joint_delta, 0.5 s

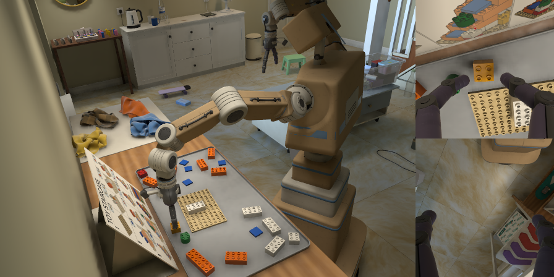R joints 154 22 -115 100 -84 53 69, 348 -213 272, 0 0 -100, 0 100 0, 126, tips 0 -74 146, 0 74 147. L joints -27 119 -25 59 -46 49 -140, 245 736 52, 0 0 -100, 73 -68 0, 41, tips 0 29 146, 0 -28 146. Torso joints 353. Base. Camera -360 1306 814, 53 -69 -50, -82 -57 -8

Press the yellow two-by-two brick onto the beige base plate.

R500499499499500500499500i500500500 L498498501500503496501500t500499500i500500500 B500500500
